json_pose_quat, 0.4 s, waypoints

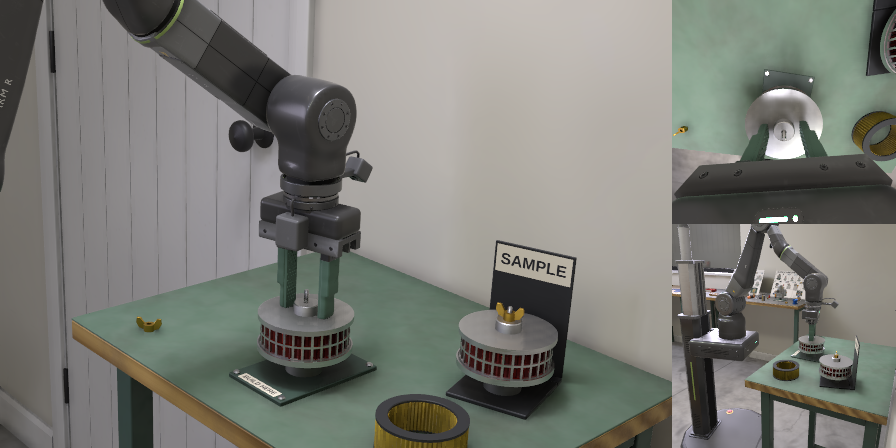R 506 -174 93, 0 0 -100, 0 -100 0, 44. Base. Camera -449 -836 577, 79 52 -32, 56 -83 4
{"arm": {"position": [0.506, -0.174, 0.093], "rotation": [0.000, -1.000, 0.000, 0.001], "gripper": 0.044}, "base": [0.000, 0.000, 0.000]}

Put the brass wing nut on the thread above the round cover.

{"arm": {"position": [0.505, -0.171, 0.143], "rotation": [0.001, -0.999, 0.045, 0.002]}}
